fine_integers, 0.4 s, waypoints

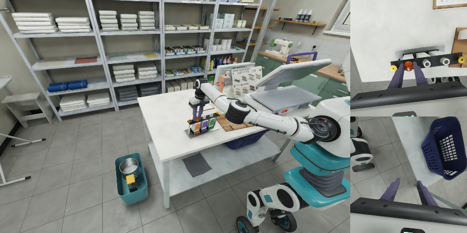R 258 -360 728, 36 7 -93, 86 -41 30, 60. L 483 557 990, 0 0 -100, 20 -98 0, 31. Base. Camera -244 915 1610, 76 -21 -61, -25 -97 3
25773,-36039,72774,24657,16270,5274,5979,48309,55682,98959,31247,3231,-22,3141,0,0,0

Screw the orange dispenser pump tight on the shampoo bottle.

25769,-36036,72773,24655,16269,5274,5979,48297,55705,98865,29907,-9634,-13,2875,7,2,3
